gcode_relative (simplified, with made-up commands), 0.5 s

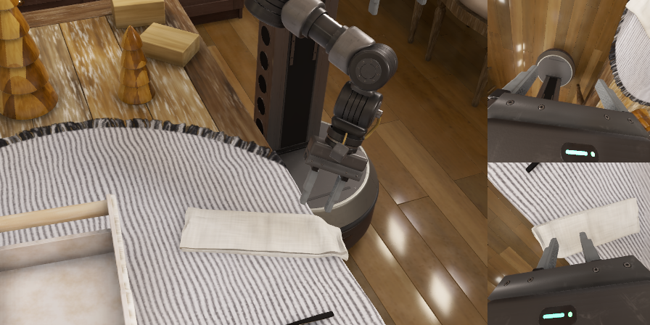R 689 -379 99, 21 -43 -88, -49 -82 28, 41. L 448 -89 352, 0 0 -100, 0 -100 0, 110. Camera 1446 -900 1037, -66 31 -68, 40 92 3

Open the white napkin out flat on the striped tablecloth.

T1 G91 G1 X-66.3 Y-101.7 Z2.3 A12.9 B2.0 C1.3 S41.4
T2 G91 G1 X-0.1 Y-0.4 Z0.0
